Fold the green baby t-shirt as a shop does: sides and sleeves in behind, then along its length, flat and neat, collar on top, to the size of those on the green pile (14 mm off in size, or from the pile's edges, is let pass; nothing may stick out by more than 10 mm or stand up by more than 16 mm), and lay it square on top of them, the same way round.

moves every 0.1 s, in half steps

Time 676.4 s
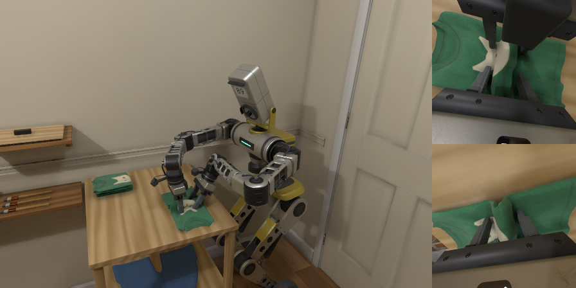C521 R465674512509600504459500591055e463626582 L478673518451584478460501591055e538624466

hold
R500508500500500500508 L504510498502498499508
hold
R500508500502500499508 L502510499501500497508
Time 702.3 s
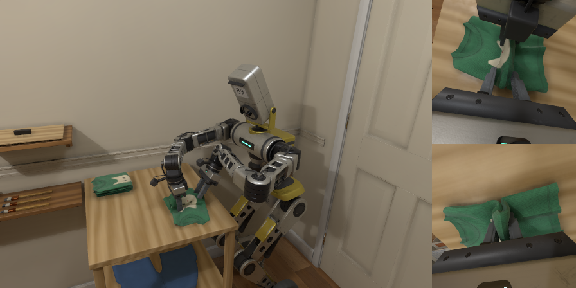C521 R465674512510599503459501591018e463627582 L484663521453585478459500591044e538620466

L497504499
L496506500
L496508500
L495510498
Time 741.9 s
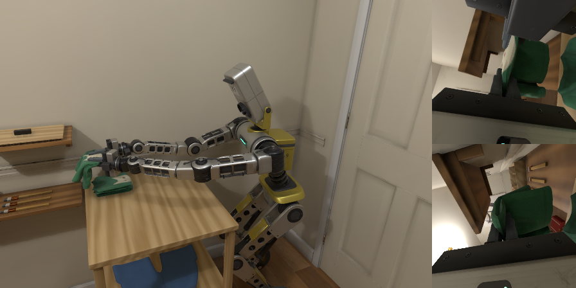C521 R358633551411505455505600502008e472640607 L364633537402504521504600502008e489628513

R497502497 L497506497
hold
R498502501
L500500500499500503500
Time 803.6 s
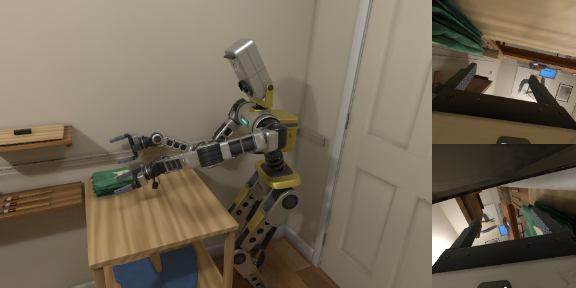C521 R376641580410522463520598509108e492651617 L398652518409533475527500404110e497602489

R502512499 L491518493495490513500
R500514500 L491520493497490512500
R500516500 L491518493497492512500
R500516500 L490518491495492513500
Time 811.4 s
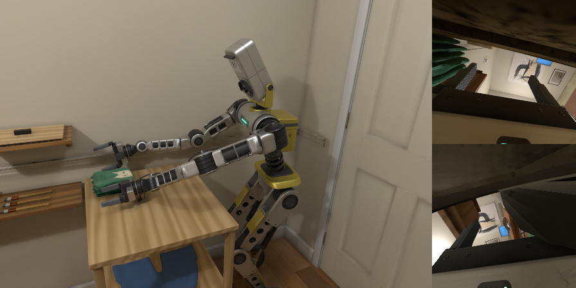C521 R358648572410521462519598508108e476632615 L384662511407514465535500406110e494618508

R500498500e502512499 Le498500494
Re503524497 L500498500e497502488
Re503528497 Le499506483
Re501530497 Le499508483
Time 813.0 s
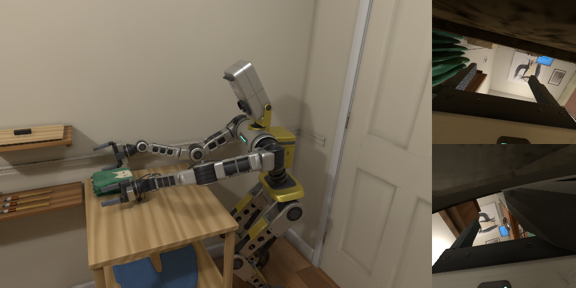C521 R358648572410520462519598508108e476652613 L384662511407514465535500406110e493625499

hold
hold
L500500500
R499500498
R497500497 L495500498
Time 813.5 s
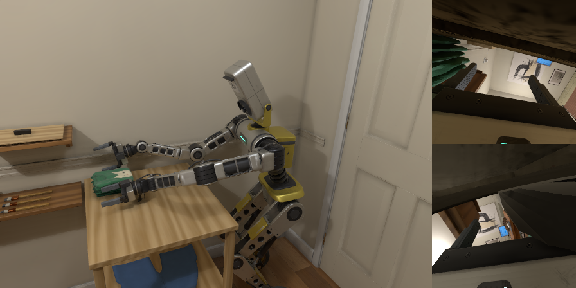C521 R358648572410521462519598508108e476651613 L384662511407514465535500406110e493625499

R492500497 L492500497500502500500
R489500496 L489500496
R489500494 L489500494500502500500
R488500492500498500500 L487500495
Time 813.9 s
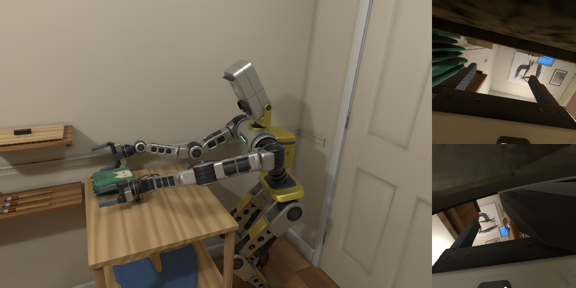C521 R356648571410521462519598508108e474648612 L382662510407514466534500406110e493626500

R486500493 L487500495500502500500
R487500495 L487500495500504500500
R489500494499500503500 L488500497
R489500494 L489500496500502500500
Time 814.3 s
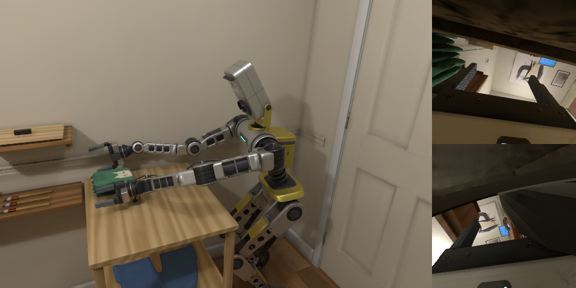C521 R353648569410520461518598508108e471642612 L379662509406514468532500405110e492627501

R490502498 L492500497
L495500498
hold
hold
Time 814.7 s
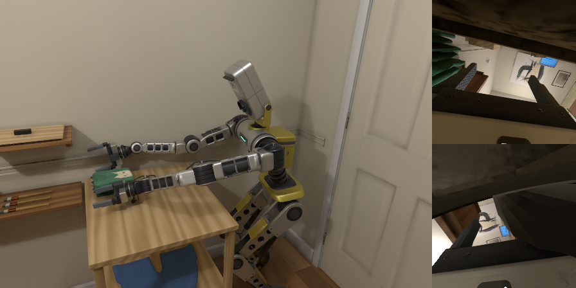C521 R352648569410519461518598508108e470639612 L378662509406514469531500405110e492627502

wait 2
R501500497 L499500503
R502500495 L498500505
R504500494500498500500 L499500507
R504500494 L498500505
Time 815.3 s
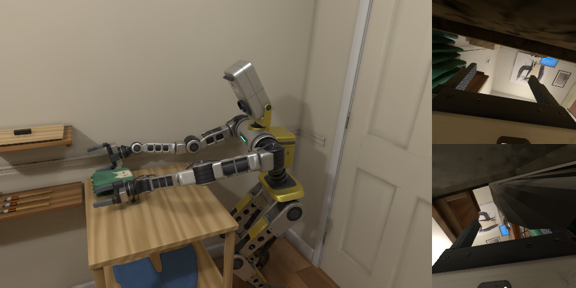C521 R353648568410519460518598508108e471640612 L377662510406514469531500405110e492627503

R504500494 L496500506
R503500492 L496500506
R503500492 L497500508
R503498492 L497502508
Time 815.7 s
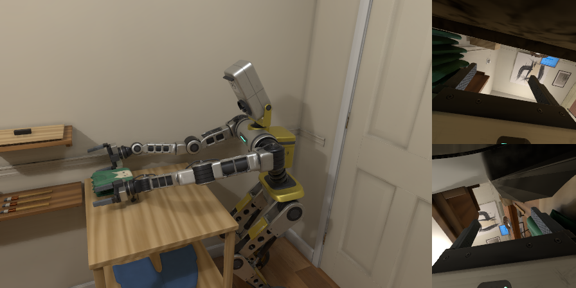C521 R353648566410519460517598508108e471640611 L377662511406514469531500405110e491628505

R503498492 L497502508
R503498492 L497500508
R504498494499498498500 L497498508
R504500494 L497500508
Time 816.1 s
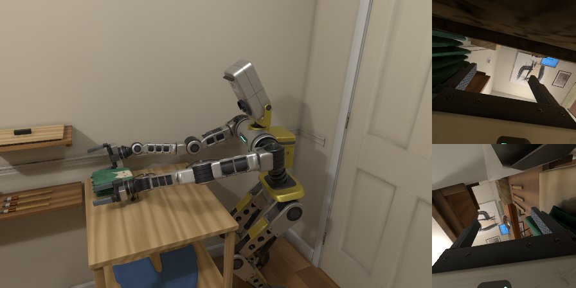C521 R354647565411520460518598508108e471640610 L376662513406514469532500405110e491628507

R502502495 L496500506
R502502495 L496500506
R502500495 L498500505502500499500
hold
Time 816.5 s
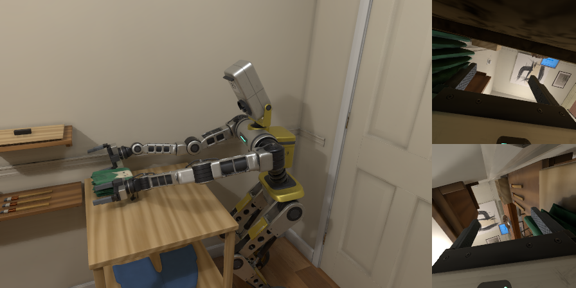C521 R354648564411520459518598508108e472641610 L375662514406514469532500405110e491629508

hold
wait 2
R501500502 L501500497
R499500503 L500500496
R496500506 L501500493
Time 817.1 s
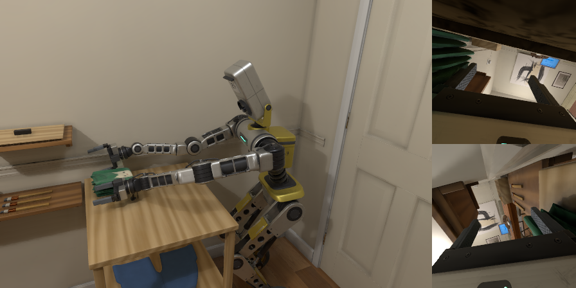C521 R355648564411520459518598508108e472641610 L375662514406514469531501405110e491628508

R496498506 L503500492
R497498508499500503500 L503498492
R497500508 L503498492498502501500
R495500509500502500500 L505500491
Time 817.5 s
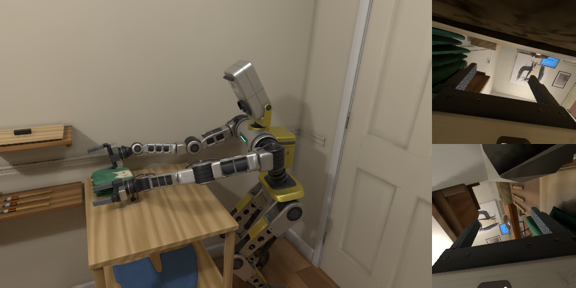C521 R354648565411519459517598508108e471641611 L376661512406514469531500405110e491628506

R495498509 L505502491
R497498508 L503500492
R497500508 L503500492
R497500508 L503500492
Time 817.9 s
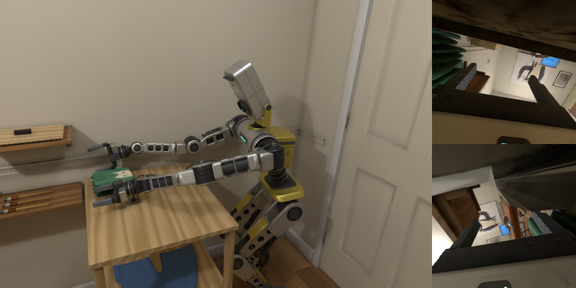C521 R353648567410519460518598508108e471640612 L377662510406514470531500405110e492628504

R496500506 L503500492
R498500505 L504500494
R498500505501500502500 L502500495
hold
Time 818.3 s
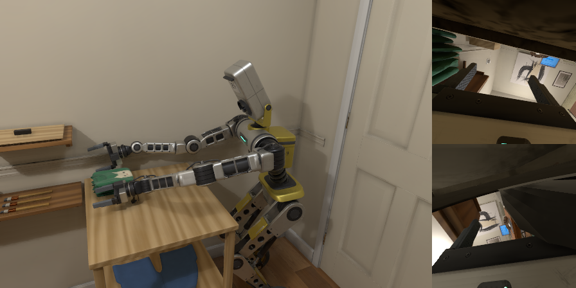C521 R352647569410519460517598508108e470640612 L378662509406514470531500405110e492627502

hold
hold
L503496501500500496500
L503492501501502493500
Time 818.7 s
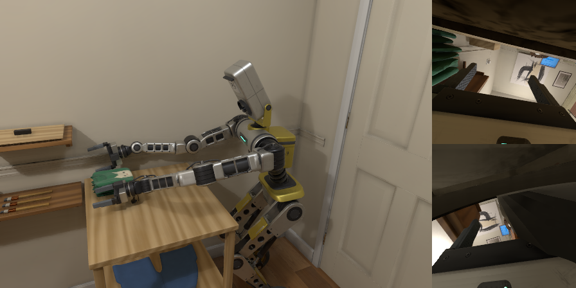C521 R352648569410519460517598508108e470640612 L378661509406515470531500405110e492627502

L505482502503504492500
L509478505504504489500
L509474507503506486500
L509472505504508483500
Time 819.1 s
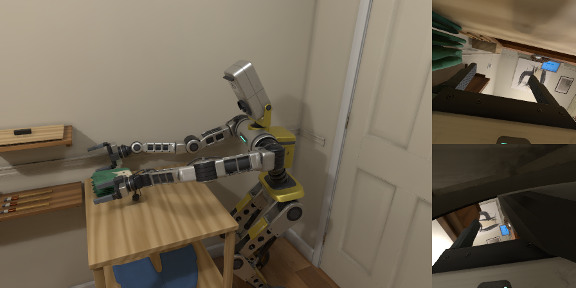C521 R352648569410519460517598508108e470640612 L379657510406523473527499404110e493620497

L511474504504506485500
L511478506504506485500
R500500500 L511482510504506485500
L510484513503506486500
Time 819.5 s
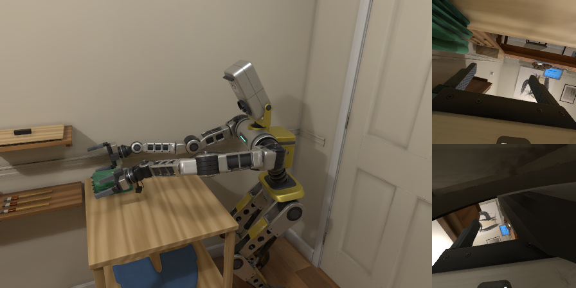C521 R352648569410519460517598508108e470640612 L381652511408533478523499403110e495613494

L511486519503508486500
L510484524504508485500e503466503
L511484526504508483500e501464508
L510488528502508484500
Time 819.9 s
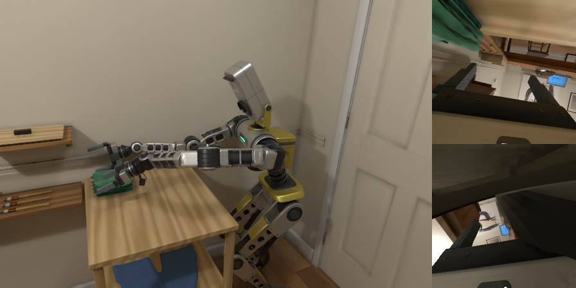C521 R352648569410519460517598508108e470640612 L384648516412545485517499401110e496606494

L508488529503508486500
L508490529503506486500
L508490525502506488500
L507492521502506490500
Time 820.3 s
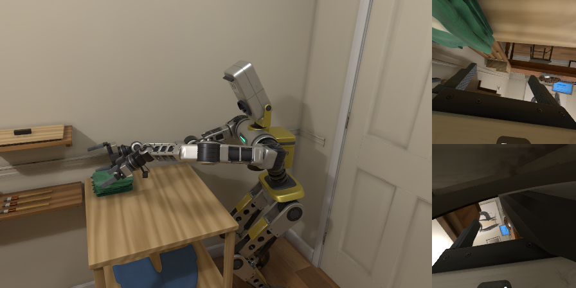C521 R352647569410519460517598508108e470640612 L386646522417554490511499401110e495602496

L505494515501504493500
L502496510500502496500
hold
L500500500
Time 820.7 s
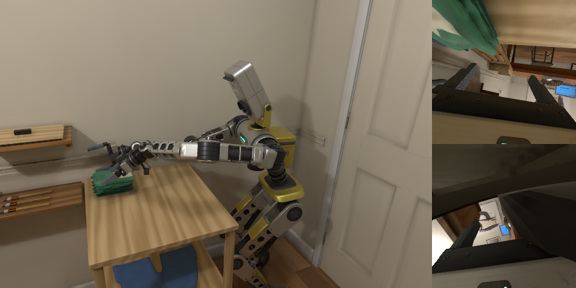C521 R352647569410519460517598508108e470640612 L387645524418557492509500400110e495601497

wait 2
L501502506499502498500
L501502513500504496500
L502502519500506496500
L501502522500506496500
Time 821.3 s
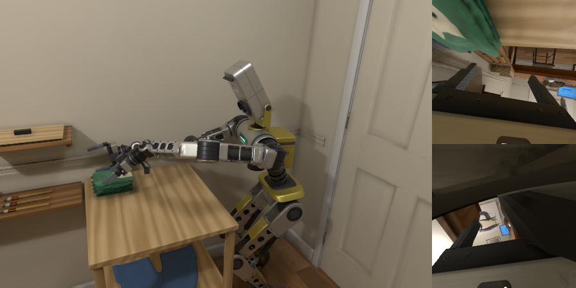C521 R352647569410519460517598508108e470640612 L387646527420559494506499400110e495601498

L500502524501506493500
L500502524501508493500
L501504523499508494500
L501504523499506494500
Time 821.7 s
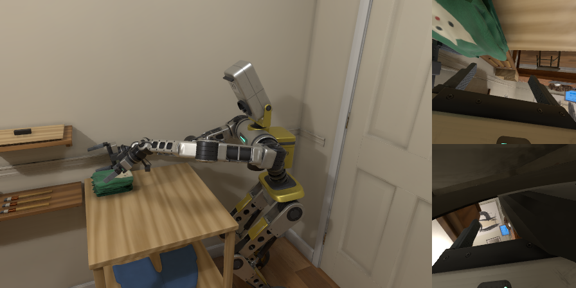C521 R352647569410519460517598508108e470640612 L387646532423563499501499400110e494602500

L501502523502506495500
L501502523502506495500
L501502517500506496500
L502502514500506496500
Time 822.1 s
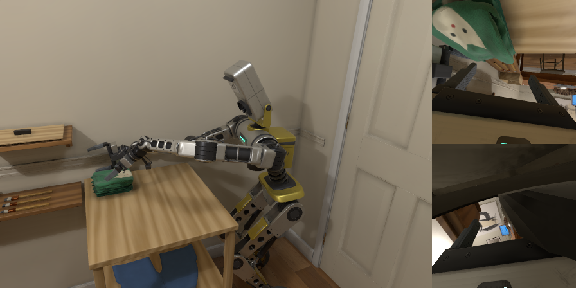C521 R352647569410519460517598508108e470640612 L388647537425566503496500400110e493603503

L501502508
hold
hold
hold
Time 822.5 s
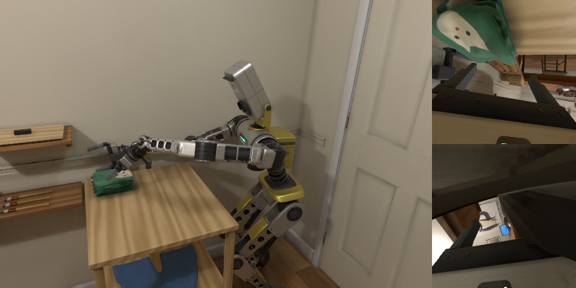C521 R352647569410519460517598508108e470640612 L388647538426567504495500400110e492603503

L498502501499500503462
L498506501499498503460
L498512501501498502460
L497514503501498502460
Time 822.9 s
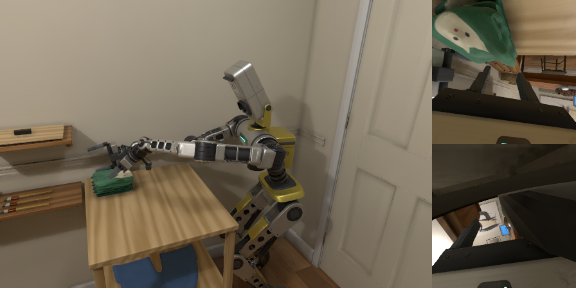C521 R352647569410519460517598508108e470640612 L387649538425566503496500400041e492604503

L497514503499500503460e498500505
L497512503500500504478
L496512502500498504500
L498514501
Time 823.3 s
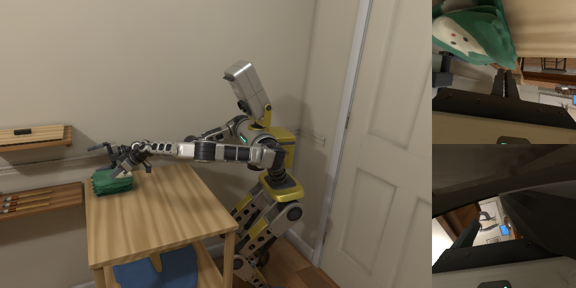C521 R352647569410519460517598508108e470640612 L387651539423564502497500400005e492604504

L498512501501498502500
L498510501
L499508503499500503500
L499508503
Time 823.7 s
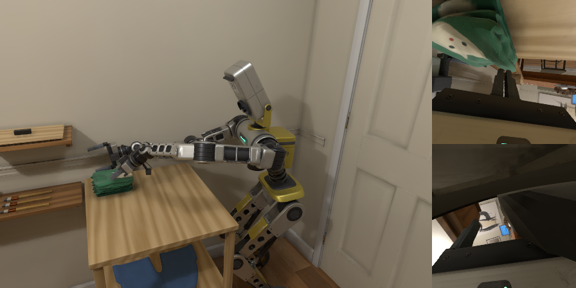C521 R352648569410519460517598508108e470640612 L386654539422563502497500400005e492605504

L499512503
L498514501
L499514503
L499514503
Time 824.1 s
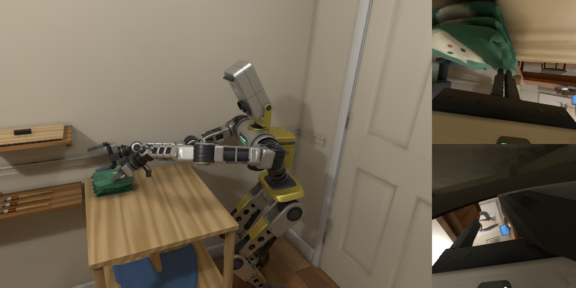C521 R352647569410519460517598508108e470640612 L386657540422563502497500400005e491607505

L499516503
L499516503
L499512503
L498508501
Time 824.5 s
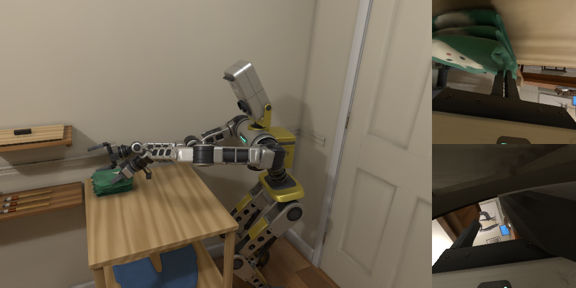C521 R352647569410519460517598508108e470640612 L386659540422563502497500400005e491609506

L500506500
hold
L500498500
L499494498
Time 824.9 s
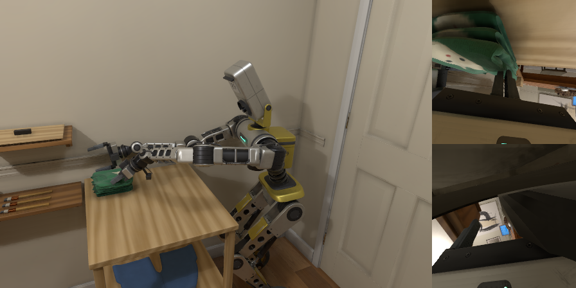C521 R352647569410519460517598508108e470640612 L386660540422563502497500400005e491609506

L500488500
L500486500
L499482498
L497482499
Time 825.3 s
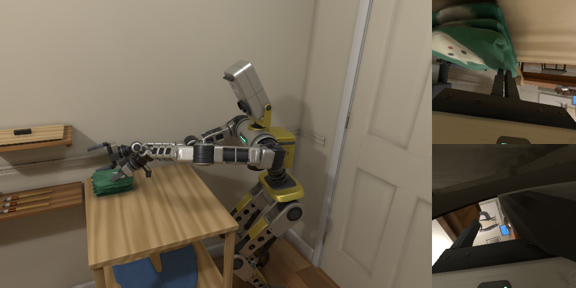C521 R352647569410519460517598508108e470640612 L386656540422563502497500400005e491608506

L497484499
L497486499
L491488495
L484490489
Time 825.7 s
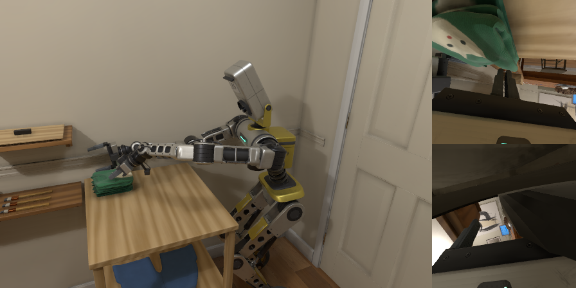C521 R352647569410519460517598508108e470640612 L384653539422563502497500400005e491607506

L477494486
L471496484
L469498483
L469502483
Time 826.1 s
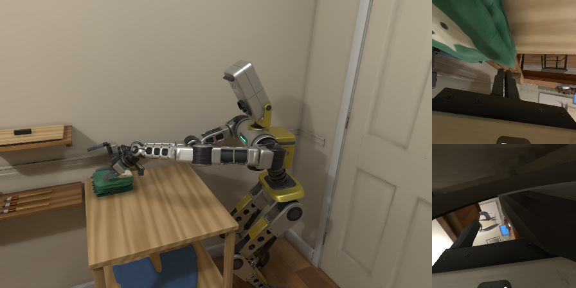C521 R352648569410519460517598508108e470640612 L378653535422563502497500400005e489611511

L472504486
L480506489
L491508493
L497510497
